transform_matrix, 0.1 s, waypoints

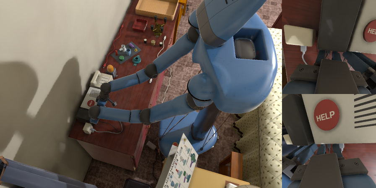R 675 120 47, 27 29 -92, -15 -93 -34, 26. L 687 196 48, 18 -16 -97, -19 -97 13, 26. Base. Camera 277 753 1470, 8 -49 -87, -99 -11 -3
right matrix: 0.950 -0.154 0.273 0.675 -0.233 -0.929 0.286 0.120 0.210 -0.335 -0.918 0.047; gripper: 0.026
left matrix: 0.967 -0.186 0.175 0.687 -0.158 -0.974 -0.165 0.196 0.202 0.131 -0.971 0.048; gripper: 0.026
base: 0.000 0.000 0.000

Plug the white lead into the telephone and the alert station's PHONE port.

right matrix: 0.951 -0.164 0.264 0.674 -0.240 -0.927 0.288 0.119 0.197 -0.337 -0.921 0.050
left matrix: 0.967 -0.187 0.176 0.688 -0.157 -0.973 -0.170 0.196 0.202 0.136 -0.970 0.050
